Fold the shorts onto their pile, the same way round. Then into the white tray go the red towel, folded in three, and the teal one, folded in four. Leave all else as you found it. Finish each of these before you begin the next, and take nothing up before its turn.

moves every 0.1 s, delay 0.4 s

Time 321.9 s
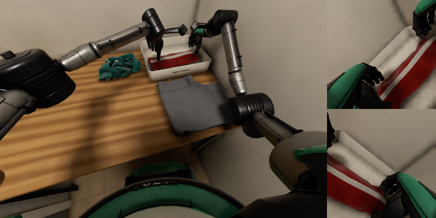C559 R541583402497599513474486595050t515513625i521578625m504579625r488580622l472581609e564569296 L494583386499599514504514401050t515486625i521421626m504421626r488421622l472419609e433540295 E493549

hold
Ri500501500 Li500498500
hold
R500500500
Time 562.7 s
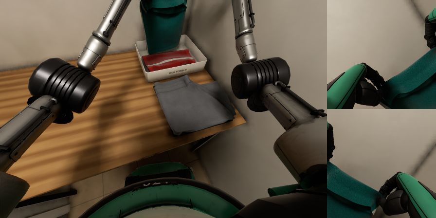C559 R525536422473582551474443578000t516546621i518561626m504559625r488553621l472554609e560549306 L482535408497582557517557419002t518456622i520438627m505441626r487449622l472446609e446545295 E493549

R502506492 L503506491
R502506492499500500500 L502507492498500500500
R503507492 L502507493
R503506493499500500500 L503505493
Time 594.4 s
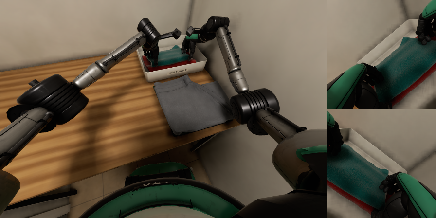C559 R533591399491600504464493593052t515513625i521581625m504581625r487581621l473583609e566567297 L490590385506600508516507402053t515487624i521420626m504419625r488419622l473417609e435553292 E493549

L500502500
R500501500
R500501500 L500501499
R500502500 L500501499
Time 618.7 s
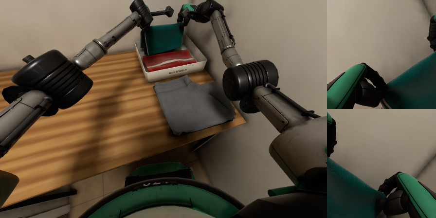C559 R524567429477587544471450582004t516543622i521562626m503562626r487553622l472555609e554550306 L479565416498587550517550415003t516458623i520440626m504441625r487448622l472446609e443541296 E493549

R501502498499500499500 L503501492498501500500
R500502497499500499500 L503500492
R500502497 L503500492499500500500
R501502497499500500500 L502501493499500500500
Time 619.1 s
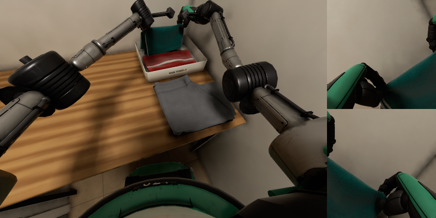C559 R524569428477587543472451583004t516543622i521562626m503562626r487553622l472555609e555551306 L480565413498587549518549415003t516458623i520440626m504441625r487448622l472446609e440542296 E493549

R501503497 L502501494498500500500
R501503497499500499500 L502502494
R501502497498500499500 L502502494499500499500
R501502496 L502501494499500499500
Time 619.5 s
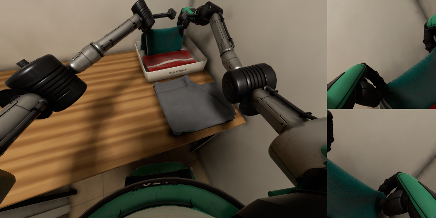C559 R524570427477588542471453583004t516543622i521562626m503562626r487553622l472555609e555552305 L481566410498588548517547413003t516458623i520440626m504441625r487448622l472446609e438544295 E493549

R501502496499500500500 L502501494
R502502496499499500500 L502502494498500500500
R502501496499499499500 L502502495
R501502496499500499500 L502501495499500500500
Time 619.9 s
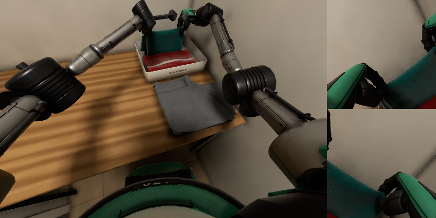C559 R524571426478589540471455584004t516543622i521562626m503562626r487553622l472555609e555553305 L482567407499589546517545412003t516458623i520440626m504441625r487448622l472446609e436545295 E493549

R501502496499500500500 L501502495499500500500
R501500497499500500500 L501501496
R500500498 L501501498499500500500
hold
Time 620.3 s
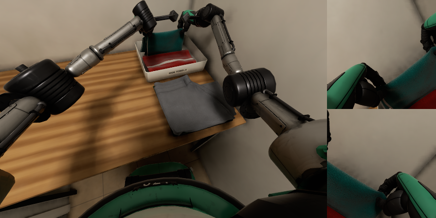C559 R525572424478590538470456585004t516543622i521562626m503562626r487553622l472555609e556555304 L483568405499590544517543412003t516458623i520440626m504441625r487448622l472446609e436546294 E493549

L500499499
hold
hold
hold
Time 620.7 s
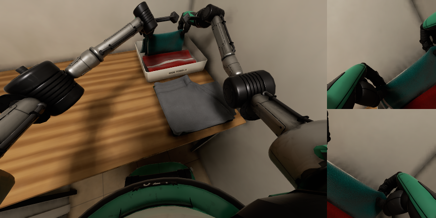C559 R525573423479590537470458585004t516543622i521562626m503562626r487553622l472555609e557556304 L484569403499590543517542411003t516458623i520440626m504441625r487448622l472446609e435546294 E493549

R501500499 L501500499
R501500498499500500500 L501501498
R501501496 L502501496499500499500
R502501495499500499500 L501502495
R502503495498500499500 L502503495498500500500
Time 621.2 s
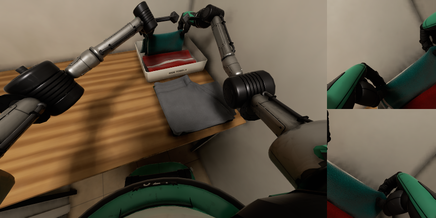C559 R525573423479590537470458585004t516543622i521562626m503562626r487553622l472555609e557556304 L484569403499591542517542411003t516458623i520440626m504441625r487448622l472446609e435546294 E493549

R502503495 L502504494498500500500
R503503494498500499500 L503503494
R503503494 L503504494499500499500
R502503494498499499500 L502504494498500499500
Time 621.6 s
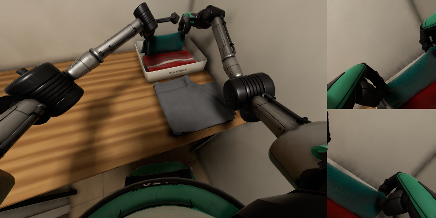C559 R526574421479591536470459586004t516543622i521562626m503562626r487553622l472555609e558558303 L484570402500591541518541410003t516459623i520440626m504441625r487448622l472446609e434547294 E493549

R502504494 L502504494498500500500
R502503495499500500500 L502504495498500500500
R502504495498500500500 L502505495
R502503495498500499500 L502504495498500499500
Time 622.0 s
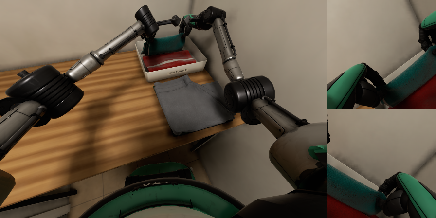C559 R527576419480592533469462587004t516543622i521562626m503562626r487553622l472555609e559560302 L486572399500592539518538409003t516459623i520440626m504441625r487448622l472446609e434548294 E493549

R502503495498500499500 L502505495
R502504495 L502505495498501500500e497499500
R502504495499500500500 L502505495
R502504495499500500500 L502505495499500500500
